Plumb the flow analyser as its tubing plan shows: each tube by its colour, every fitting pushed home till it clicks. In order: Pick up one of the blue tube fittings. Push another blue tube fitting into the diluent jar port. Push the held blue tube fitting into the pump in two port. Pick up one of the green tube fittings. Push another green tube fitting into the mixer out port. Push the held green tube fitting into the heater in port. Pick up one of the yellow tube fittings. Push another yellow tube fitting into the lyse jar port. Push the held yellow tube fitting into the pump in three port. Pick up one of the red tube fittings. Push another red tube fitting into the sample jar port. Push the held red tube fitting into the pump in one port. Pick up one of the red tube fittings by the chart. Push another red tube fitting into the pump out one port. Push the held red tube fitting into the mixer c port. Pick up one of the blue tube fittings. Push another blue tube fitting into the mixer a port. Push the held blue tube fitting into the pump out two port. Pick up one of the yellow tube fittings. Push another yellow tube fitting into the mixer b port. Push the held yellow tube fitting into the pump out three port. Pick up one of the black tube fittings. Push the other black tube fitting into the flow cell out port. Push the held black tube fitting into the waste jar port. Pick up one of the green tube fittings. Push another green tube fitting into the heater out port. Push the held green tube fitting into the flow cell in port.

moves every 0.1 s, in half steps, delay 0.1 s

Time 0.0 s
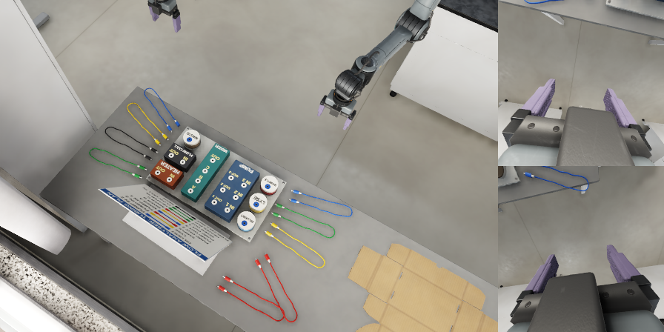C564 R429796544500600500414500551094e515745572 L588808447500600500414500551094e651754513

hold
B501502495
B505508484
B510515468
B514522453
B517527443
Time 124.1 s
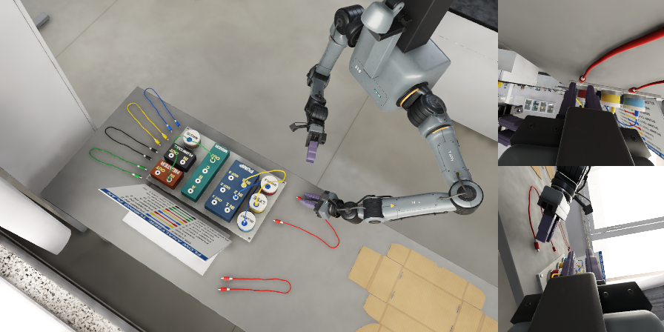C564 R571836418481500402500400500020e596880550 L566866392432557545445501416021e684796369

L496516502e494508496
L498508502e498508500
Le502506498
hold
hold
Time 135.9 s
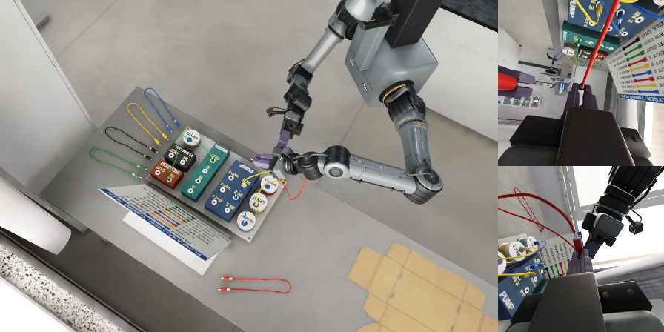C564 R532802416460500408500400500004e568858537 L512804408427557537455500411011e635777373

hold
hold
hold
hold
hold
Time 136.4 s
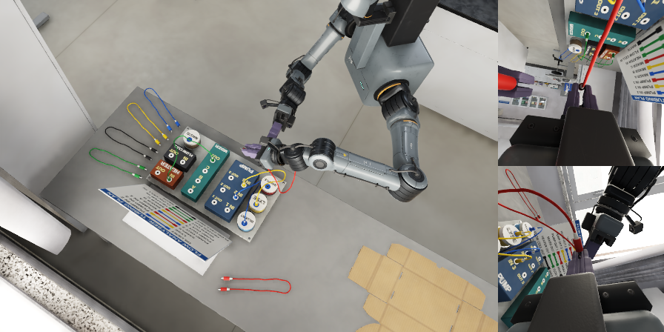C564 R529802419458500409499400500004e568858538 L509804412428557539452500412011e633777374

hold
hold
hold
hold
hold
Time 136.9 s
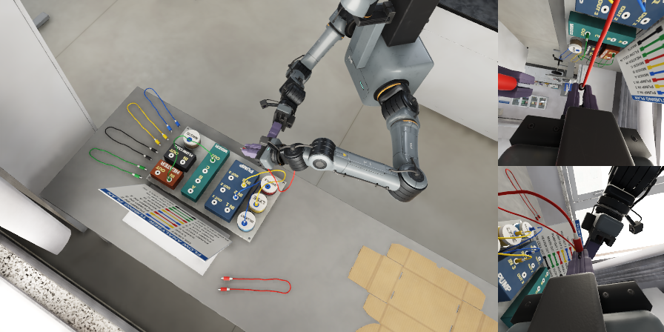C564 R529802419457500409500400500004e568858538 L508804412428557539452500412011e632777374

hold
hold
hold
hold
R498502502498500496500 L510502496504496496500
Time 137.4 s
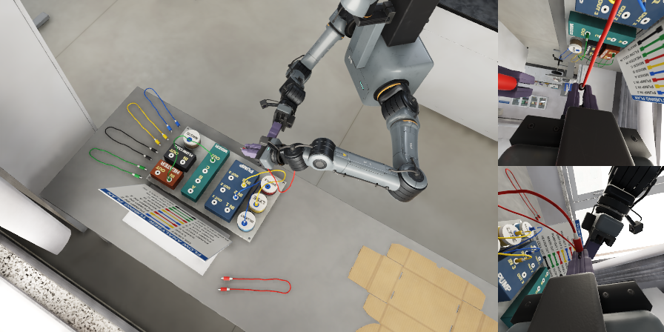C564 R529802420457500409500400500004e568858538 L508804412428557539452500412011e632777374

R496506504496498490500 L520504491510490492500
R496508506493496486500e498504508 L528506489520480487500
R494510506493496484500e489500514 L532510487529470481500
R490514510491496478500e500506510 L531516485537462473500
R488516512489496474500 L531518485543456468500
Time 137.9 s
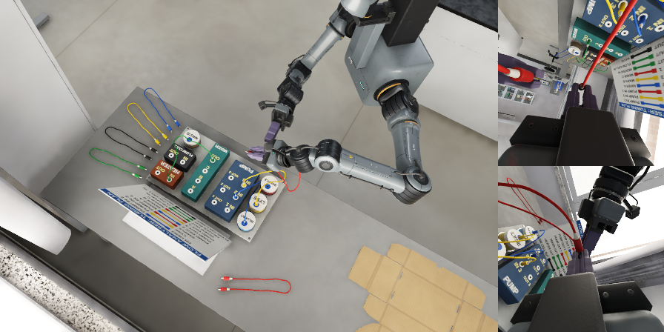C564 R527804421460501408488401505004e569859540 L515806409428559536471522407011e638780372

R488520512487494468500e518514503 L530520487547450468500
R488522512487492464500e504508512 L530522487547448468500
R487524515487492462500e504510512 L528522487547448470500
R485524517487494462500 L526522489547446470500
R487524515487494462500e516512503 L526522489547446470500
